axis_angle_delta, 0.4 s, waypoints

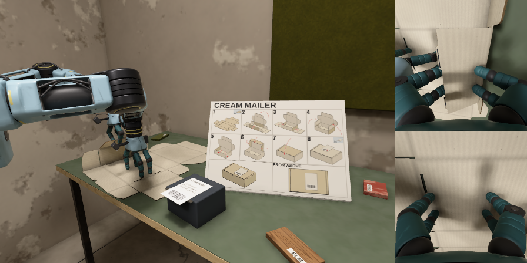R 476 -60 16, 0 1 -100, -1 100 1, 90, tips 19 -54 131, 19 52 131, -19 49 131, -19 -52 131. L 477 65 92, 0 -15 -99, -1 99 -15, 40, tips 19 28 112, 19 -28 112, -19 -28 112, -19 27 112. Base. Camera 90 -826 374, 66 71 -26, 73 -69 -4

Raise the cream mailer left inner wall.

right position: 0.0 0.0 -1.4; rotation: 0.82 0.56 0.08 0.6; gripper: 8.8; thumb: 0.0 0.3 0.1; index: 0.0 -0.1 0.0; middle: 0.0 0.3 0.0; ring: 0.0 0.1 0.1
left position: 0.1 7.6 0.2; rotation: -1.00 0.08 0.00 3.3; thumb: 0.0 0.1 0.1; index: 0.0 0.0 -0.1; middle: 0.0 0.0 -0.1; ring: 0.0 0.1 0.1
base: 0.0 0.0 0.0
